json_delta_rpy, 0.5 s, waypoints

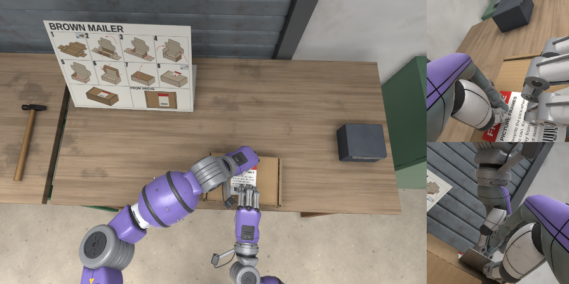R 575 1 954, 86 13 -50, 50 8 86, 23, tips 15 25 125, 21 63 126, 4 63 125, -12 63 122. L 651 11 935, 6 -5 -100, -75 66 -8, 0, tips 15 -43 123, 21 -51 126, 4 -50 125, -12 -51 122. Base. Camera 451 60 1784, 29 7 -95, 24 -97 0

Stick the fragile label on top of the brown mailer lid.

{"right": {"position": {"x": -37.1, "y": -5.3, "z": -1.1}, "rotation": {"roll": 0.1, "pitch": 0.0, "yaw": 0.1}, "grip": 0.03, "thumb": {"thumb_x": 0.1, "thumb_y": 9.8, "thumb_z": -2.1}, "index": {"index_x": 0.0, "index_y": -0.1, "index_z": 0.0}, "middle": {"middle_x": 0.0, "middle_y": -0.5, "middle_z": 0.0}, "ring": {"ring_x": 0.0, "ring_y": 0.2, "ring_z": 0.1}}, "left": {"position": {"x": 0.2, "y": 2.3, "z": -7.5}, "rotation": {"roll": 0.4, "pitch": 0.2, "yaw": 0.1}, "grip": 0.01, "thumb": {"thumb_x": 0.5, "thumb_y": -5.7, "thumb_z": -1.6}, "index": {"index_x": -0.2, "index_y": 5.6, "index_z": -1.8}, "middle": {"middle_x": 0.4, "middle_y": 1.9, "middle_z": -0.3}, "ring": {"ring_x": -0.7, "ring_y": -0.1, "ring_z": 0.0}}}
